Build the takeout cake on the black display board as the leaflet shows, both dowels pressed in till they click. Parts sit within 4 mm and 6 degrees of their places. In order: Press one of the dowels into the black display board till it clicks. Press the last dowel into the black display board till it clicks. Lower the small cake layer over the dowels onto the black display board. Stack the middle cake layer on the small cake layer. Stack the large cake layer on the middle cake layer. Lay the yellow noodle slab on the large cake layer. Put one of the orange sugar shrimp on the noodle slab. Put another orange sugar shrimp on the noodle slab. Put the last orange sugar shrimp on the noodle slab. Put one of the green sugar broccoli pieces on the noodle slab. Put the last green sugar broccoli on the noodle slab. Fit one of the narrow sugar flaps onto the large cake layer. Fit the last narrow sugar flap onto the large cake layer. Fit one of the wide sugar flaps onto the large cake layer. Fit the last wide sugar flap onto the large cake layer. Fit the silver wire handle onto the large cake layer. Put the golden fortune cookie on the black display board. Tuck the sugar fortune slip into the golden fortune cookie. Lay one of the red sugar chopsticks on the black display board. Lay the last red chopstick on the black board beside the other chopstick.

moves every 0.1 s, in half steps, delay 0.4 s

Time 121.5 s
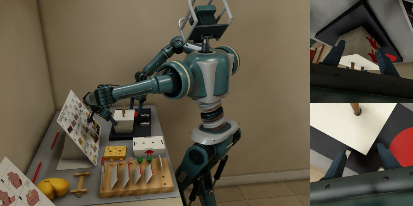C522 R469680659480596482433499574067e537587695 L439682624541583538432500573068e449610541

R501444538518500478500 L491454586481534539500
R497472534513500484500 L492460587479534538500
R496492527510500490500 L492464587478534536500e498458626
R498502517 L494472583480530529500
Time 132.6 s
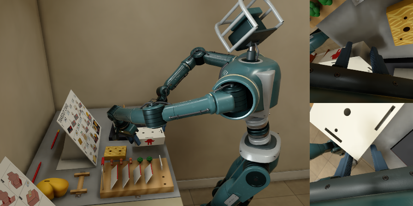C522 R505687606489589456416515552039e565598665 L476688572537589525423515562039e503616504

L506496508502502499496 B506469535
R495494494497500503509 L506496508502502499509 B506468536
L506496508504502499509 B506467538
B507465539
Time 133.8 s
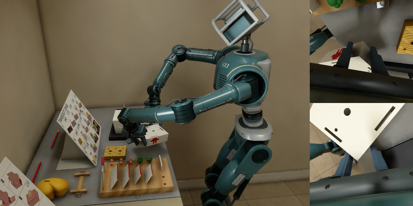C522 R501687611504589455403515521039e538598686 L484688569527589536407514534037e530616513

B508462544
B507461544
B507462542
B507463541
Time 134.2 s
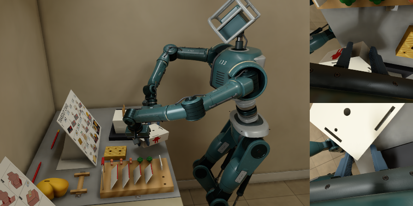C522 R498687612510589456401515508038e525598692 L488688569522589539403514521036e541616520

B507464541
B507466539
B507467538
B506468536
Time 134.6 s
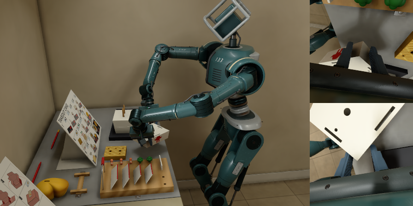C522 R496687614516589458401515495038e512598696 L491688569516589542401514508036e550616527

B506470534
B505472532
B505473530
B505475527
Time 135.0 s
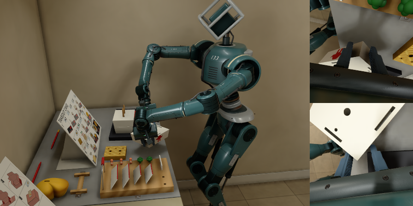C522 R493687614521589460403515483038e499598698 L494688569511589544401514496036e558616535

B504478525
B503480523
B503483520
B503485517
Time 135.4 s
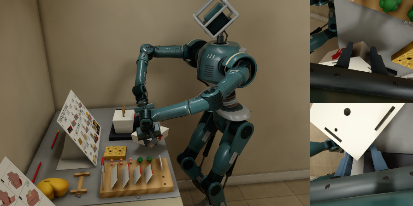C522 R491687614525589462405515474038e489598698 L496688570507589544402514487036e564616542

B502488514
B502490511
B501493508
B501495505
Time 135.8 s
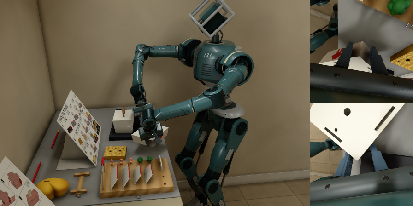C522 R490687614527589464407515468038e482598698 L498688570504589545403514480036e567616548

hold
hold
hold
R505474503497498500500 L503476516504498502500
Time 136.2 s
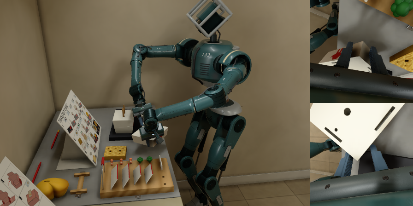C522 R489687614528589465408515465039e478598697 L499688571503589545404515477037e568616550

R508454516497496500500 L505456525504496502500
R494436524497492500500 L498436533503492500500
R475428526497488500500 L488428536503490500500
R459430529497486500500 L480428542503488500500
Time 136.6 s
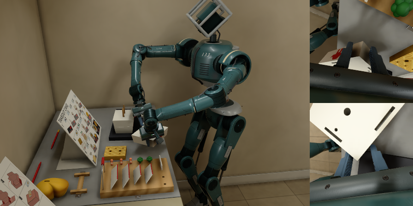C522 R489687615528589465408515464038e477598698 L499688571503589545404515477036e569616551

R453438534499484498500 L477436550503486500500
R447442539499484498500 L472442557503484500500
R445448540497484500500 L469446562503484500500
R442454543497484500500 L467452566503484500500
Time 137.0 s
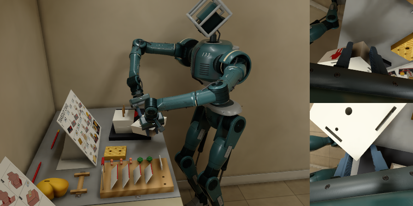C522 R486673621531589467411515457039e477592705 L497675577499589546406514470037e571611548

R440458544497484500500 L464456569503484500500
R440462547497484500500 L462462573504484502500
R440466547497484500500 L460466574504484502500
R439472548496484498500 L459468576503484503500
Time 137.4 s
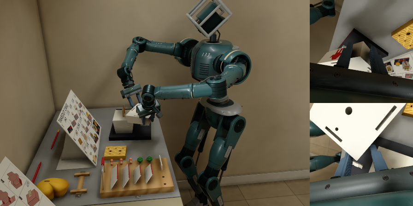C522 R475662630535589471417515446038e476589713 L491663587493589545411514458036e569605549

R437476549496484498500 L457474577503484503500
R437484549497484500500 L456480578504484502500
R437490549497484500500 L454486579503484500500
R443504547497486500500 L456500575501488502500
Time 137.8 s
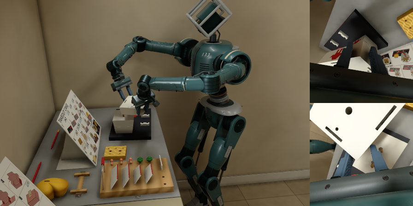C522 R461655642539589476425515436038e476590718 L483656601487589543417515446036e562601554

R452516542497490500500 L458514568503490503500
R469524528499494498500 L468522550
R485522513 L481520531
R498512501 L490510516503500503500
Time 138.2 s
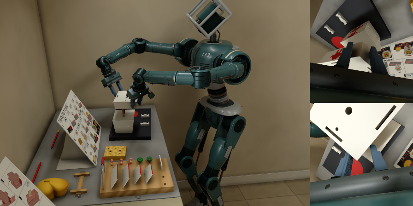C522 R447653654542589481434515426038e475592718 L474654616482589541425515436036e553598562

R505502496
hold
R505498493
hold
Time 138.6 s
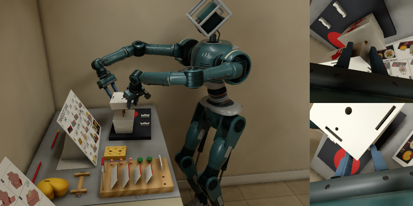C522 R440658661543589483437515424038e475596716 L468659624481589541427515433036e546600569

R505498493499498498500 L496496508
R502504490497496500500 L496500508503496503500
R500510487497494500500 L498506507503494503500
R501512486499494498500 L498512507
R503514487 L498514507504498502500
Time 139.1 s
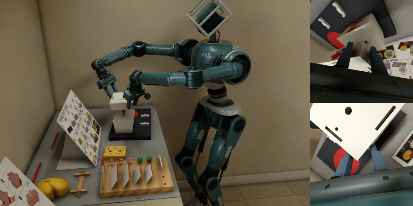C522 R440658661542589483437515424038e475597716 L468659624480589540427514433036e546600569

R505516491 L496512508
R506514492 L496510508
hold
hold
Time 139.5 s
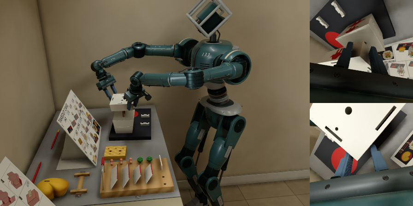C522 R439660660542589484439515422038e475598713 L468661624479589540429514431036e546601569

hold
R506516492 L496514508
R508534491 L498530507
R507538489497498497500 L498536507501498502500
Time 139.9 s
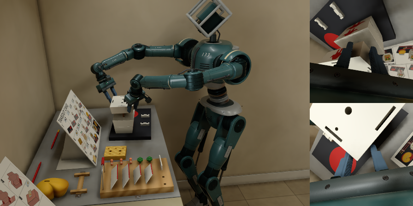C522 R439663660543589485440515422038e475600712 L468664624479589540430515430036e546603569

R507532489 L498530507
R508518491 L498516510
R506504492497500500509 L496502508
R506498492
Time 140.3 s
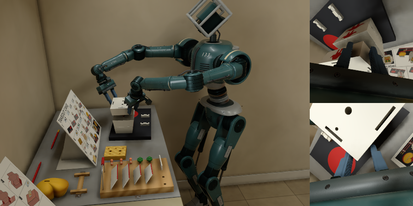C522 R439667660542589485440515422038e475602711 L469668624479589540430515430036e546605569

hold
R506498492497498497500
hold
hold
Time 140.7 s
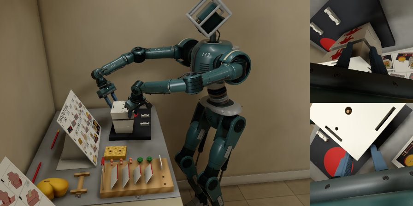C522 R439672659543589485440515421038e475605710 L469673624479589539431515430036e546607569

R509504492 L496500508503500503500
R509510492 L499506508
R509512492 L499508508
R506510492499498498530 L498506507503500503532
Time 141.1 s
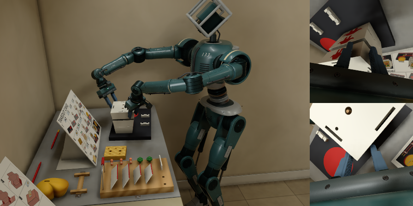C522 R439672659543589485440515421038e475605710 L469673624479589539431515429036e546607569

R502506496 L500504503
R497502503 L506502498
R494500508 L508502494
R497500505 L506500495
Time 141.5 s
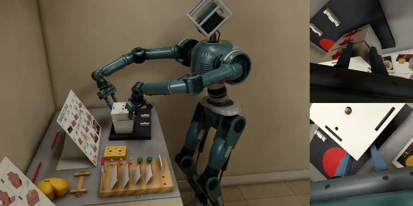C522 R439674659543589485440515421038e475606710 L469675624479589540431515429036e546608569

R498500501
hold
hold
hold
